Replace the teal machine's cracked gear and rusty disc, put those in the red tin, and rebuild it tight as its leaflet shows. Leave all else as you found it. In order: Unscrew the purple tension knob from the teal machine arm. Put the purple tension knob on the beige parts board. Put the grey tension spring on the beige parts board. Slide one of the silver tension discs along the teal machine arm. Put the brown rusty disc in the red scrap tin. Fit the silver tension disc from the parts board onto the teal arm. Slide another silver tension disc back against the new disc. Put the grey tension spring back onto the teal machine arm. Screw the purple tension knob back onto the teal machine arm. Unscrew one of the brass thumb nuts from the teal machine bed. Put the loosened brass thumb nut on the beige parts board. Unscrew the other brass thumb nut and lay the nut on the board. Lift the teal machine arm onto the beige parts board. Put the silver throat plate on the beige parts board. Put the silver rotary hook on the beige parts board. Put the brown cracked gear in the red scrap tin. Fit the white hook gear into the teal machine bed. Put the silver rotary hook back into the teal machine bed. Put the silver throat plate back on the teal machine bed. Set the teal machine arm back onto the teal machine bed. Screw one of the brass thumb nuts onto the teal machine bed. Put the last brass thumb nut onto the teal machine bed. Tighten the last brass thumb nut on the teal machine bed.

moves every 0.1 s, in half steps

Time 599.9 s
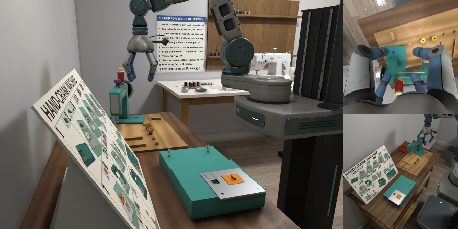C515 R468531518500600499430500429084t500449657i551500657m500551658r449500658e539446519

R440504509
R434504503
R435504500
R442504499
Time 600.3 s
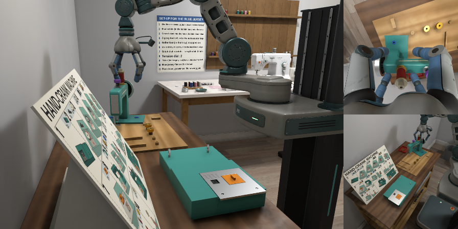C515 R455532519501600500430500429084t500449657i551500657m500551658r449500658e526451518

R453504498
R473502499
hold
hold
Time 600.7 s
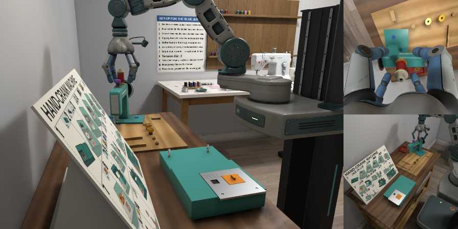C515 R450533518500600500430500429084t500449657i551500657m500551658r449500658e520454517

hold
R499518498
R496534498e491514505
R494542500
